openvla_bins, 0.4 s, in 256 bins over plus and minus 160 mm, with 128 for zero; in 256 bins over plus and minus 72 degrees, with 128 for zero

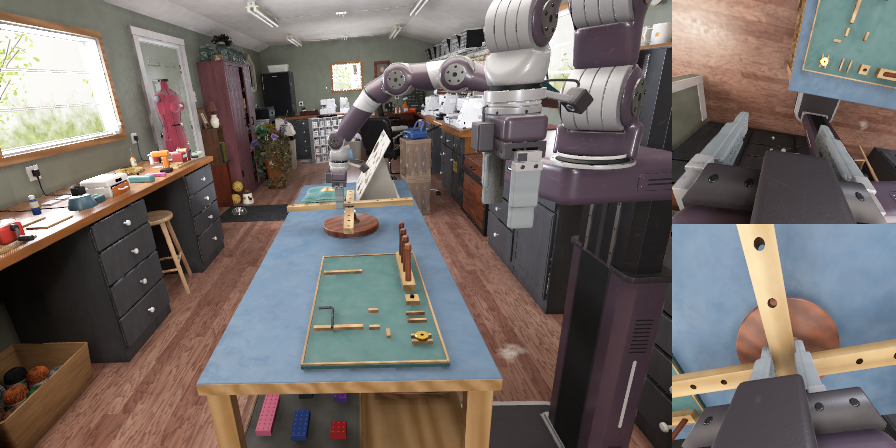R 14 -71 1338, 2 94 35, 6 -35 94, 29. L 232 -25 520, 8 94 34, 6 -34 94, 94. Base. Camera 484, -7 -94 -34

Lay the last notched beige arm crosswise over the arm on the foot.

128 138 132 128 128 128 0 128 128 128 128 128 128 255 128 128 128
